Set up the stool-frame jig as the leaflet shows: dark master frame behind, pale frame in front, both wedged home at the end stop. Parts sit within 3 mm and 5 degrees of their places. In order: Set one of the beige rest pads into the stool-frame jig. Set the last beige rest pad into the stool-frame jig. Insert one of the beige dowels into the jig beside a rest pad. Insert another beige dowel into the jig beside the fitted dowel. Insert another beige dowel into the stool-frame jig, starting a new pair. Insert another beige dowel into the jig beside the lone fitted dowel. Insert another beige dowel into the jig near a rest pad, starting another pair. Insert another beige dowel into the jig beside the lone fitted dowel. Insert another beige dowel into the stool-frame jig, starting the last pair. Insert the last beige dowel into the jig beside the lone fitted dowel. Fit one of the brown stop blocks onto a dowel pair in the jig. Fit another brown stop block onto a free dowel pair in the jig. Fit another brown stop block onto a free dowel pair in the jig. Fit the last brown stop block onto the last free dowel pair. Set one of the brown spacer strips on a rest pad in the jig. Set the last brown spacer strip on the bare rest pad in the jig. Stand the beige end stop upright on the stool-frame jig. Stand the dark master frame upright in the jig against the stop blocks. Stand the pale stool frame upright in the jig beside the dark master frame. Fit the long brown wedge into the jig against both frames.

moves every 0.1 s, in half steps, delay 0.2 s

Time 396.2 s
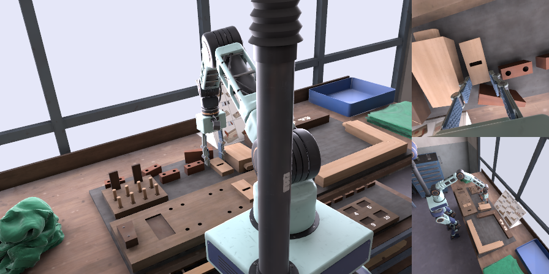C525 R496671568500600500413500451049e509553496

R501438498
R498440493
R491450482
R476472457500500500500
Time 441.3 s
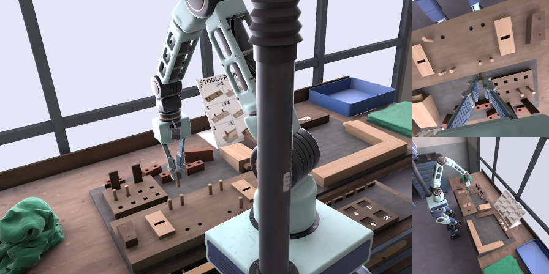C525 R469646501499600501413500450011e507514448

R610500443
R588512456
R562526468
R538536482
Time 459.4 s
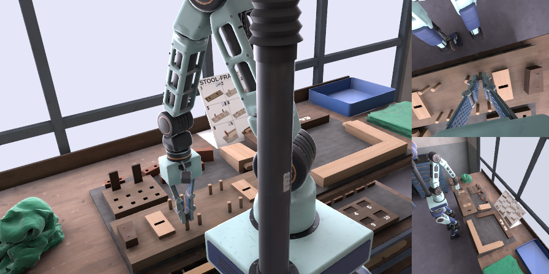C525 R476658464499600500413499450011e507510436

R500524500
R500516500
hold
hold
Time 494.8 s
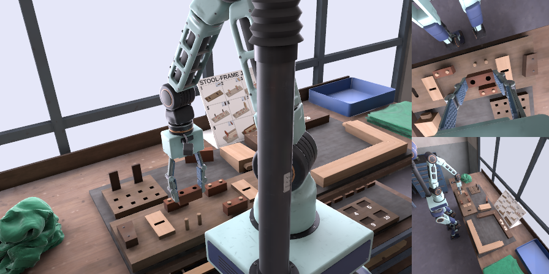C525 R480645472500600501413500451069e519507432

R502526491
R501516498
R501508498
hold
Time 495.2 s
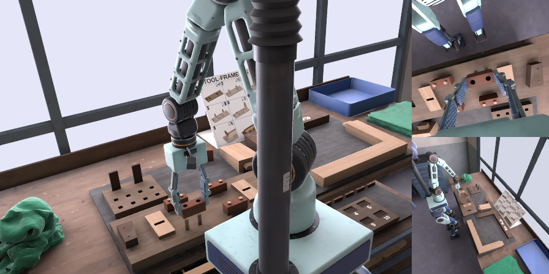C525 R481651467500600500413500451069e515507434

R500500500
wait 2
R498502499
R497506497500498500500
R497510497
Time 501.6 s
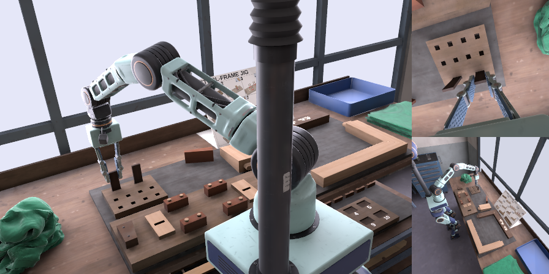C525 R412658524500600500413500450029e470555468

R515452481
R532462461
R553474435
R568482414
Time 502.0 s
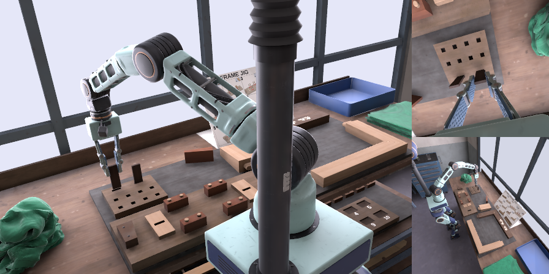C525 R414650522499600500413500450029e472549466

R577484403498502499500
R580486400
R579486401
R579486401
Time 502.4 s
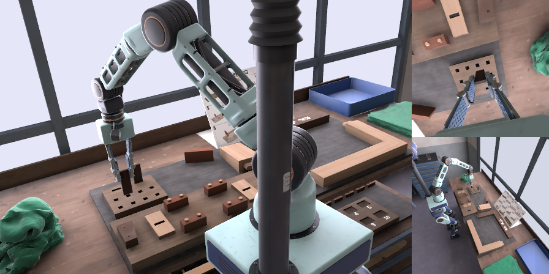C525 R429646503499600501413499451029e482530454

R580486400
R576486405
R562490422
R547496440
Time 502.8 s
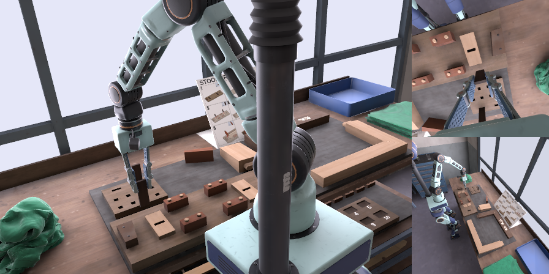C525 R446643482499600501413500451029e496516441

R529508462497500500500
R516518477
R509518489498500499500
R504514495
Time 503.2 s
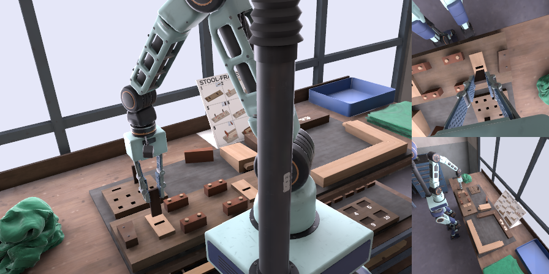C525 R455643470499600500413499451029e506510434

hold
hold
hold
R500500500
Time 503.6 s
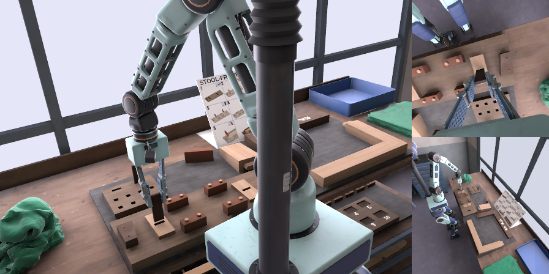C525 R456646469499600500413499451029e505511435

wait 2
R500508500
R500516500
R500518500
R500516500
R500518500500500503500
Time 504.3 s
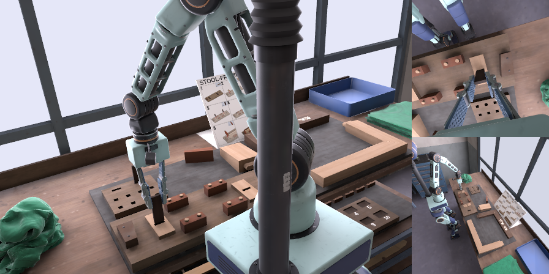C525 R456647469499600500413499451029e503511435

R500522500
R500514500
hold
hold
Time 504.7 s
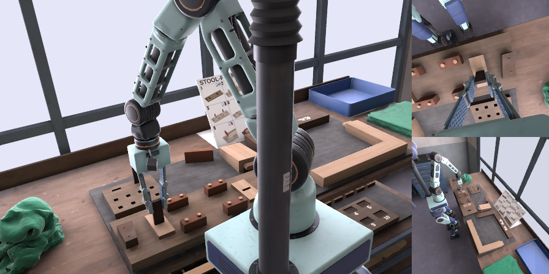C525 R456652469498600500413498451029e501513437

R500504500500500500510
hold
hold
hold
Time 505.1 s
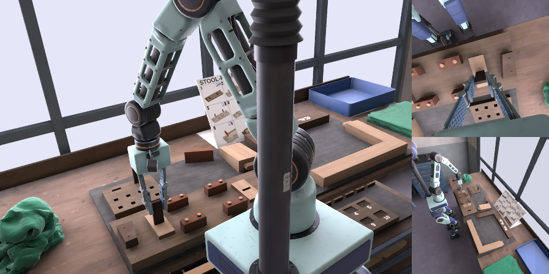C525 R456652469498600500413498451034e501513437

R500486500
R498464499
R497450503500500500507
R494448513
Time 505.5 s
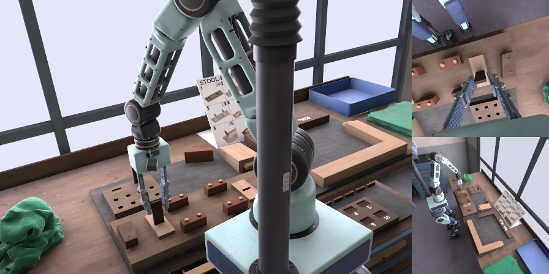C525 R456651469498600500413498451039e501513436

R485462537
R474486566
R461504595
R454512612e437542554
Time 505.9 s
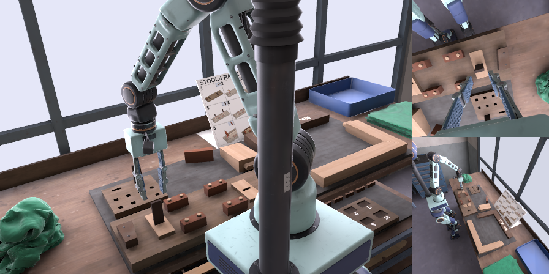C525 R454641474498600500413498451046e507510435

R450512620
R451510623
R450510620
R452512618
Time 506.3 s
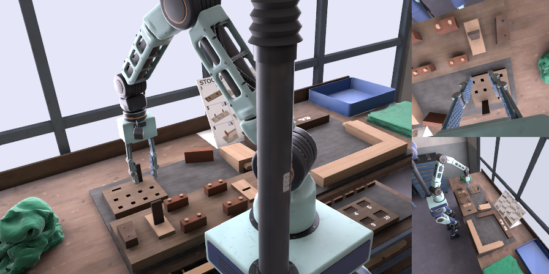C525 R444643499499600499413499451046e494519446

R453512614
R455510608
R464514584
R479522550
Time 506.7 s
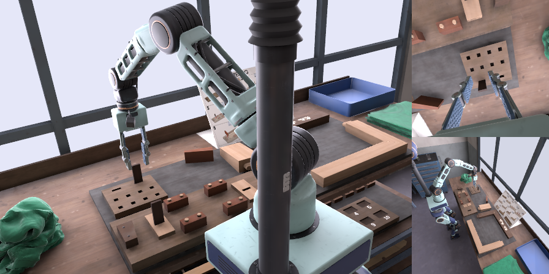C525 R433645524499600499413499451046e484533462

R488520524
R495510509
hold
hold
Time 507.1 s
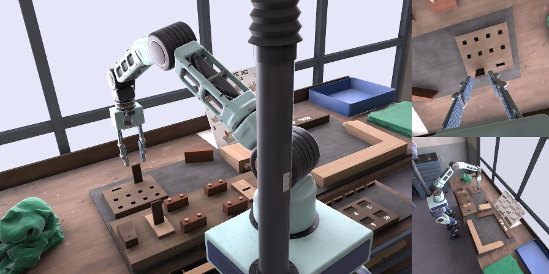C525 R429649534499600499413498451046e480545471

hold
hold
R500518500500500497500
R500536500501500496500
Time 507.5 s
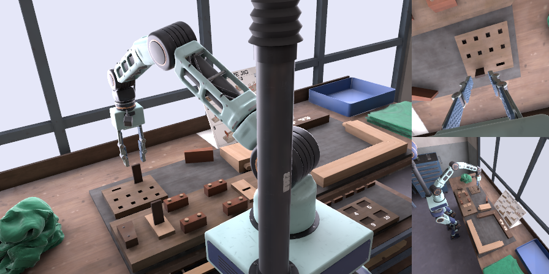C525 R429649534498600500413498451046e480545471

R498544499
R498536499
R501522498
hold
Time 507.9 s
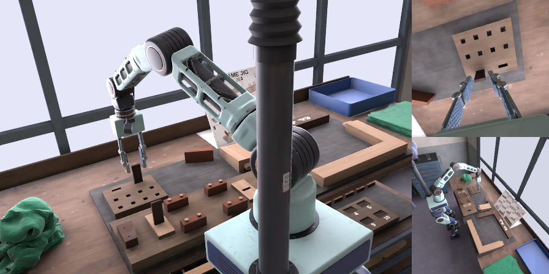C525 R429656534500600500413500451046e478548472

R500500500
R499500502500500500471
hold
hold
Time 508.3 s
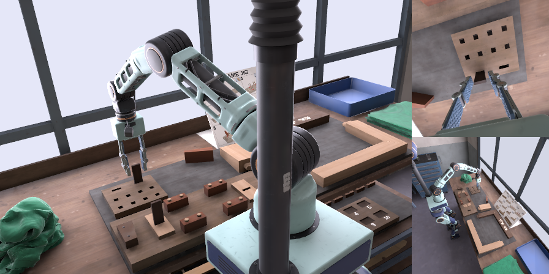C525 R429658534500600500413500451046e478549472

hold
hold
hold
hold
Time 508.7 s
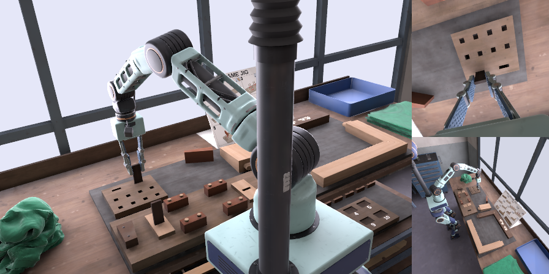C525 R429658534500600500413500451029e478549472

hold
R501476498
R504454498
R522442492
R546448486
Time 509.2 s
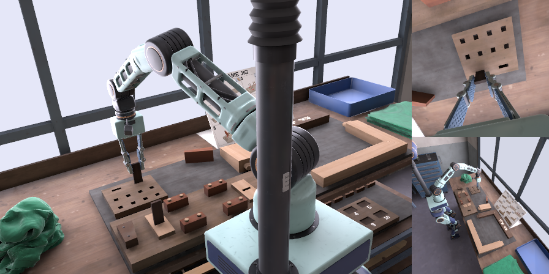C525 R429656534500600500413500451029e478548472

R579462477
R606478468
R619486466
R620486464
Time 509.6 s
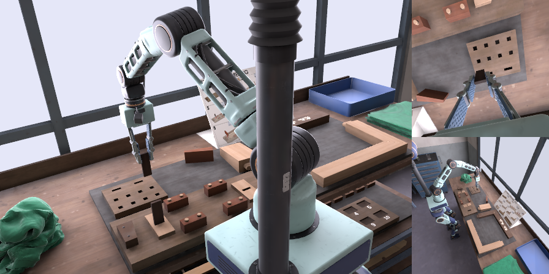C525 R442645530500600501413500451029e485536467

R621486463
R621486463497500497500
R623486461
R623486461497500500500
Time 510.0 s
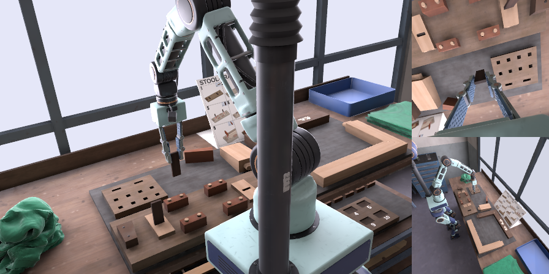C525 R468642523500600501413500451029e500522460

R621486463
R621486463
R619486463
R615490465
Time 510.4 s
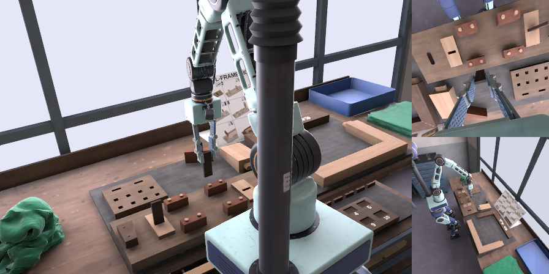C525 R495639514499600500413499451029e515513452

R590504473
R562520481
R537532489
R522536495498498499500
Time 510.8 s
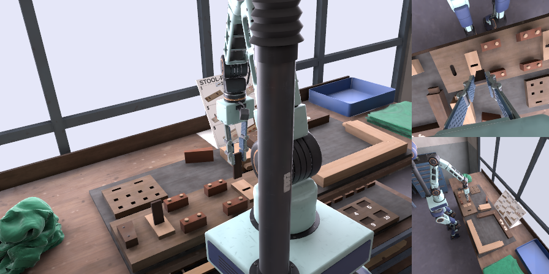C525 R517639508499600500413499451029e525508445

R511530496
R504520498
R500508500
hold
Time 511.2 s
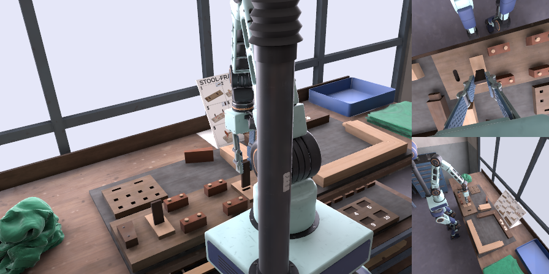C525 R522646506500600499413499450029e525509449

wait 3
R502502501500502500500
R503506503503504500500
R503512503
R502516501
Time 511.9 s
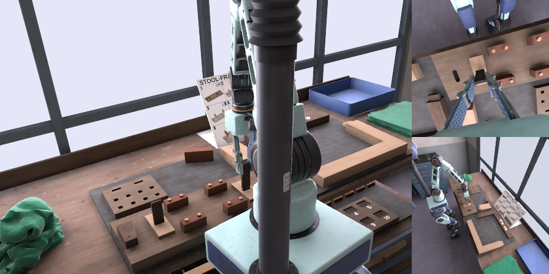C525 R522646506500600499413499450029e525510450

R500522500
R501526498e486510520
R501518498
hold
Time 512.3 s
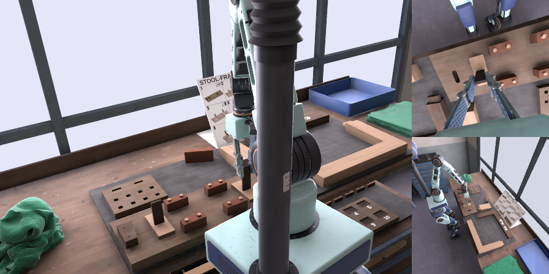C525 R522650507500600500413500451029e524511452

hold
R500502500500500500510
hold
hold
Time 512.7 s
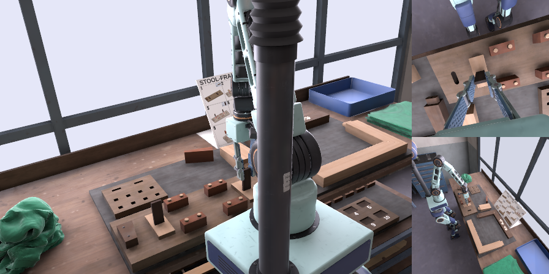C525 R522652507500600501413500451029e523511454

hold
R500488500
R500468500
R499452504500500500540
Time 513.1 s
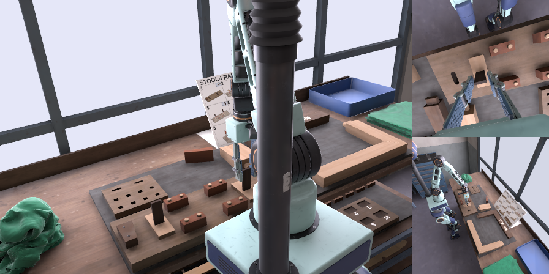C525 R522652507500600501413500451039e522512454

R497446510498502499540
R489460532496506499540
R480486562491512498540
R472504588488520495540
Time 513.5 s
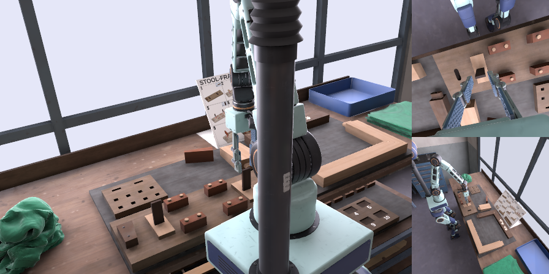C525 R522643508500600501412500452048e525509447

R464510610488524495536
R460512618487524497500
R463512617487524497500
R463512617490524497500
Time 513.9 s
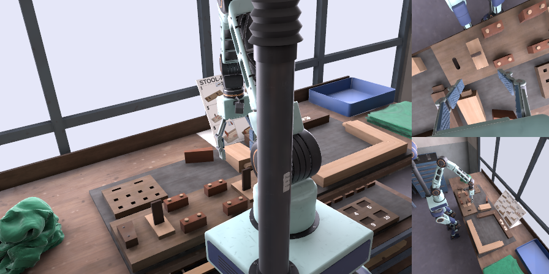C525 R517641522502600494408499462096e517517462

R461512616490524497500
R463516607491524498500
R471528592494520498500
R478538567496514499500
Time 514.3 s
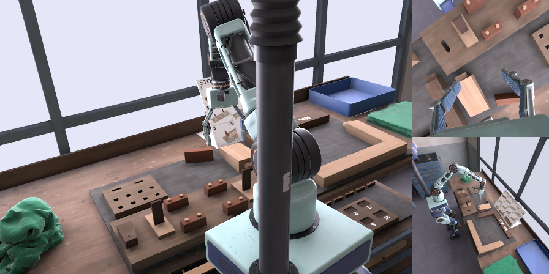C525 R507644551503598481402499482110e510537485

R487546538497508500500
R494538516
R501518506
R502504501
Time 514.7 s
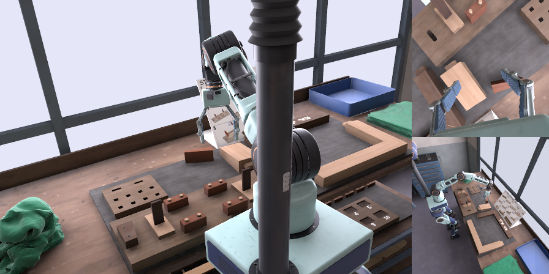C525 R502651565502597475400500493110e510558499

hold
hold
B500499501
B499497502
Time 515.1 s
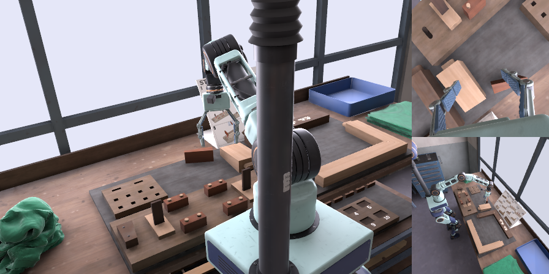C525 R502654566501597476400500493110e510559499

B498493505
B497488508
B496483512
B495479514
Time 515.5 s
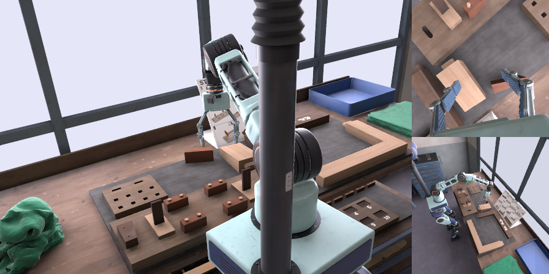C525 R502654566502597476400500492110e510559499

B493476516
B493474518
B492470521
B492467523
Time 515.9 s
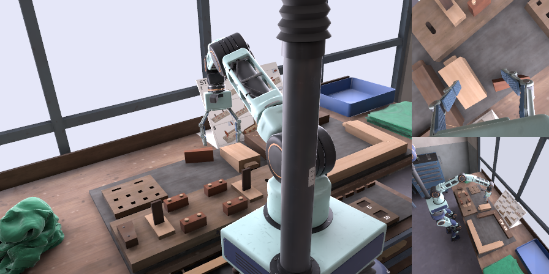C525 R505654568503597477401500488110e515559501

B491465524
B491464525
B491463526
B491463526
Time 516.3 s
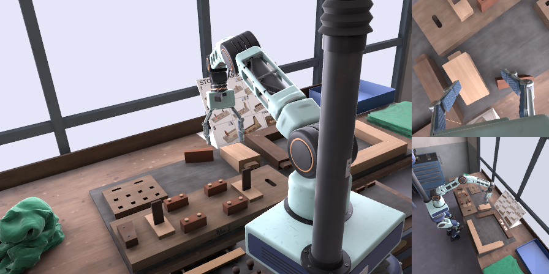C525 R508654570504597477402500482110e523559504

B491462526
B491462525
B491463525
B491465525
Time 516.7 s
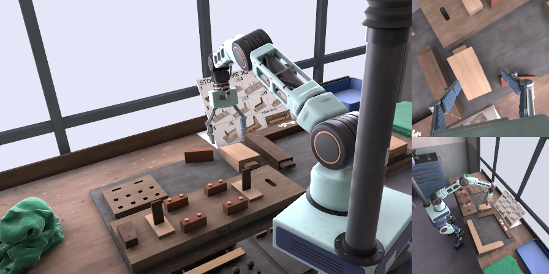C525 R511654573506597477403500474110e531559509

B491466524
B492469521
B493471520
B493474518
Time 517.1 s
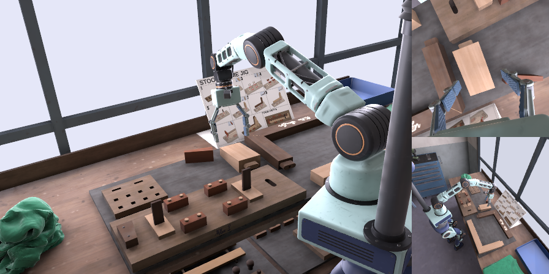C525 R514654576508597478406500467110e539559514

B494477516
B495481513
B496485510
B497489508
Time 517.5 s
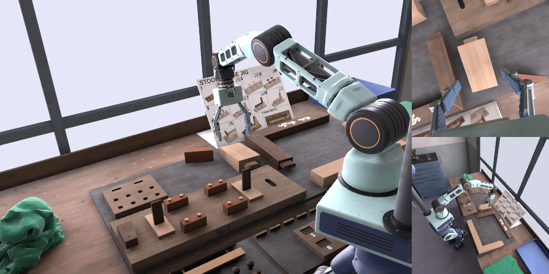C525 R517654579509597478408500462110e545559518

B498494505
hold
hold
hold
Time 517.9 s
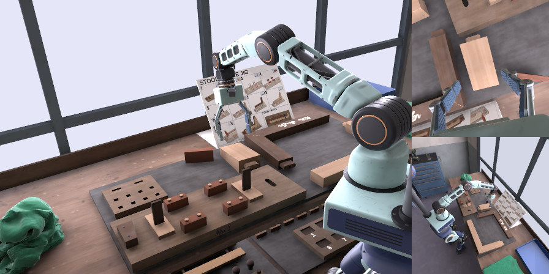C525 R517654580509597478409500459110e547559520

hold
R500498500
R498486499
R498478499
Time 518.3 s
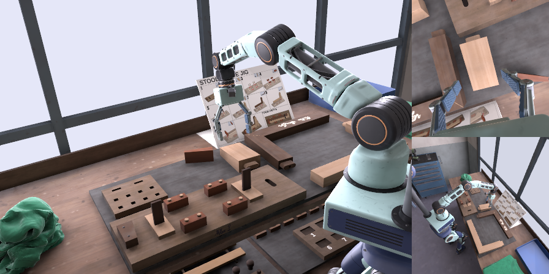C525 R517654580509597478409500459110e547559520

R497488497
R495508496
R495534496
R497550497
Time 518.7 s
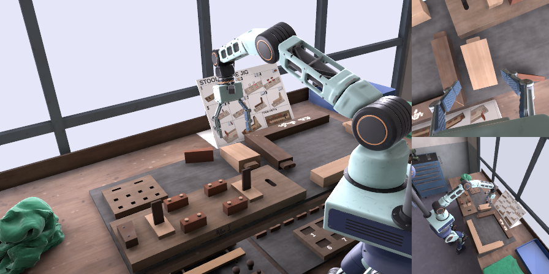C525 R517651580509597478409500459110e547558519

R498550499
R500538500
R500520500
R500508500500500500500
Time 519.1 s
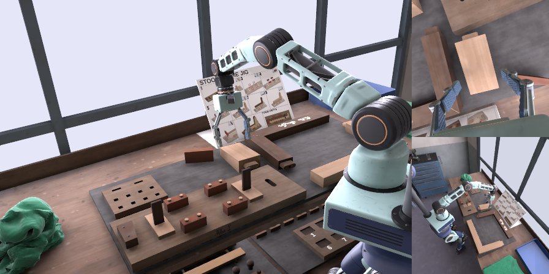C525 R516661579510597478409500459110e546562520

hold
hold
hold
R499520502
R500540503500498500500
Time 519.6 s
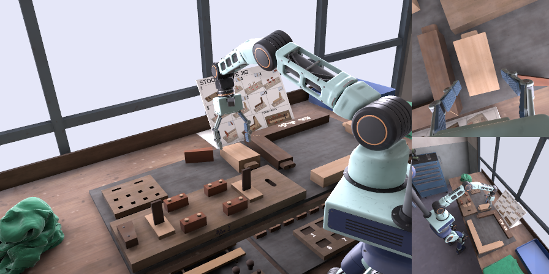C525 R516663579510597478409500459110e546563521

R500550503
R500542500
R500526500
hold
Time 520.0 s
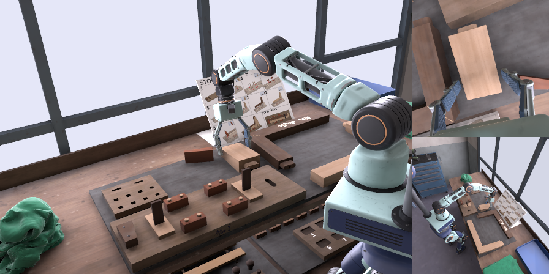C525 R516671580510597478409500458110e545568522

hold
R500500500502500501467
hold
R498500499500500500500
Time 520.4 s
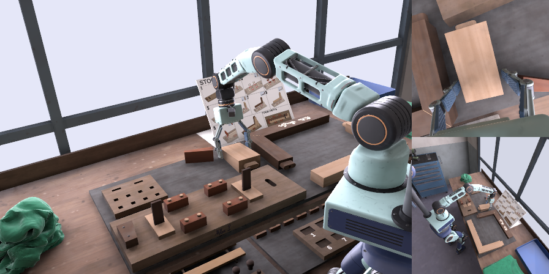C525 R516673580510597478409500459110e545569523

hold
R500500500
hold
hold
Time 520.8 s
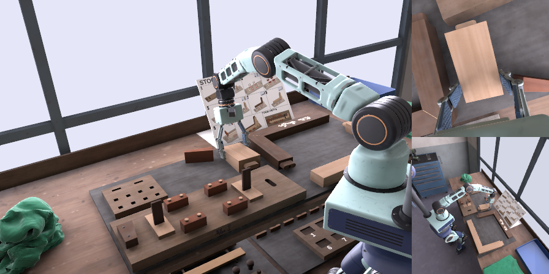C525 R516673580509597478409500459090e545569523

hold
R500478500
R501452496503502497500
R508422484510510490500
R514412467518520481500
